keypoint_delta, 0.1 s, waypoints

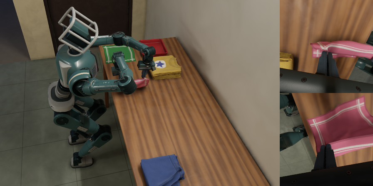R -65 1247 1355, 9 100 2, 97 -9 24, 2. L 86 1239 1400, -14 99 -3, -96 -14 -25, 2. Base. Camera 1384, 3 71 70, 100 -5 0

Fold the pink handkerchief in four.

R503500491504500500496501498 L503500489504501501496499499 B500500500
